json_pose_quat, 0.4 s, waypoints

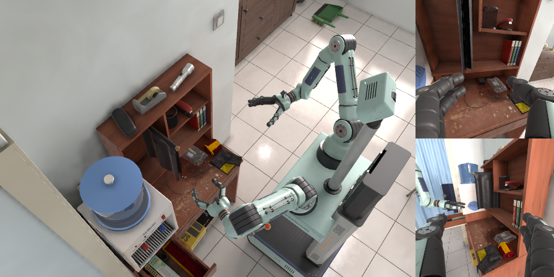R 485 -84 1027, 36 93 -7, 92 -36 -13, 152, tips 0 -92 177, 15 90 178, -15 90 178. L 454 415 937, 92 -31 -22, -29 -95 13, 90, tips 0 59 177, 15 -53 178, -15 -53 178. Camera -78 971 2614, 36 -40 -84, -76 -65 -2
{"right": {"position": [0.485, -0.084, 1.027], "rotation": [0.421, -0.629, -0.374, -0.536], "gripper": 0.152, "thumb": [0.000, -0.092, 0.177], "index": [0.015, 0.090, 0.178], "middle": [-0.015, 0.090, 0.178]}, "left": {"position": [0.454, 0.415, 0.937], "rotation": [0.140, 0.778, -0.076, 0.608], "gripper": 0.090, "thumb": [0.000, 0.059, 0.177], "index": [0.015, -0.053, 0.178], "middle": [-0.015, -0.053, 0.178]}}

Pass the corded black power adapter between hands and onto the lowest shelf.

{"right": {"rotation": [0.422, -0.628, -0.375, -0.536]}, "left": {"position": [0.515, 0.375, 0.867], "rotation": [0.091, 0.805, -0.048, 0.584], "gripper": 0.085, "thumb": [0.000, 0.055, 0.177], "index": [0.015, -0.051, 0.178], "middle": [-0.015, -0.051, 0.178]}}
